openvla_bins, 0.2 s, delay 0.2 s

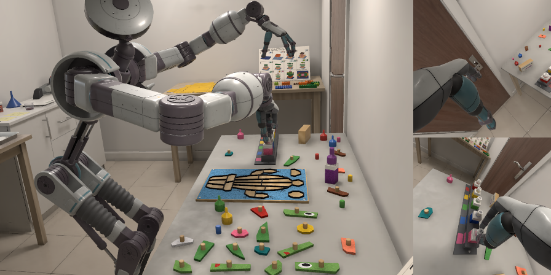R 237 -5 1528, 8 95 29, 53 -29 80, 8, tips 21 38 154, 24 75 155, 9 56 78. L 355 -421 1989, 9 95 29, -87 -7 48, 119, tips 22 14 152, 30 -130 154, 6 -130 154. Base. Camera 557, -8 -95 -29

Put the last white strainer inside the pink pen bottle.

126 114 128 128 125 127 40 128 122 127 127 135 127 128 128 130 128 128 128 128 128 128 255 128 128 128 128 128 128 128 128 128 128 128 128
